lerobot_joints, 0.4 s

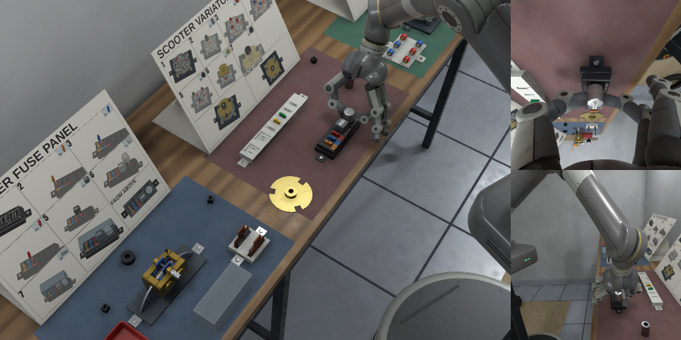R joints -28 47 -33 99 32 79 101, 575 146 48, -21 41 -89, -92 -40 4, 21, tips 0 -24 157, 30 95 176, 0 20 158, -30 95 176. Torso joints 772. Camera -199 908 1253, 50 -31 -81, -52 -85 0
{"j1.pos": -27.7, "j2.pos": 47.1, "j3.pos": -32.7, "j4.pos": 99.4, "j5.pos": 31.8, "j6.pos": 78.6, "j7.pos": 101.1, "grip.pos": 14, "thumb_x.pos": 0.0, "thumb_y.pos": -24.2, "thumb_z.pos": 156.8, "index_x.pos": 30.3, "index_y.pos": 95.1, "index_z.pos": 176.3, "middle_x.pos": 0.0, "middle_y.pos": 20.0, "middle_z.pos": 158.5, "ring_x.pos": -30.3, "ring_y.pos": 95.3, "ring_z.pos": 175.9, "t1.pos": 772.0}

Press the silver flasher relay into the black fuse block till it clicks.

{"j1.pos": -27.3, "j2.pos": 48.7, "j3.pos": -32.1, "j4.pos": 99.1, "j5.pos": 32.9, "j6.pos": 77.6, "j7.pos": 100.7, "grip.pos": 4, "thumb_x.pos": 0.0, "thumb_y.pos": -1.1, "thumb_z.pos": 143.6, "index_x.pos": 30.3, "index_y.pos": 95.1, "index_z.pos": 175.5, "middle_x.pos": 0.0, "middle_y.pos": -15.3, "middle_z.pos": 133.8, "ring_x.pos": -30.3, "ring_y.pos": 94.9, "ring_z.pos": 176.1, "t1.pos": 771.2}
